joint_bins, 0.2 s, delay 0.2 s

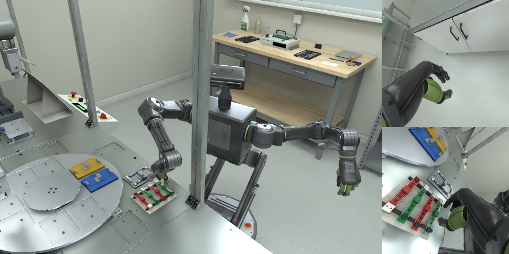R joints 117 1 -121 73 127 -113 157, 432 -72 43, -24 5 -97, -24 -97 1, 17, tips 15 24 124, 15 69 126, 6 44 74, -10 40 66, -22 39 59. L joints 96 143 -68 116 91 -91 0, 79 594 65, -24 -2 -97, -85 -48 21, 25, tips 15 -27 124, 24 -67 125, 7 -67 126, -10 -40 66, -21 -39 59. Torso joints 236. Base. Camera 1237 575 939, -73 -46 -52, -54 84 2

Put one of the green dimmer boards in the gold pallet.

127 127 124 132 129 135 130 45 128 128 128 128 128 128 128 128 128 128 128 128 128 128 128 128 128 127 128 128 128 128 67 128 128 128 128 128 128 128 128 128 128 128 128 128 128 128 129 128 128 128
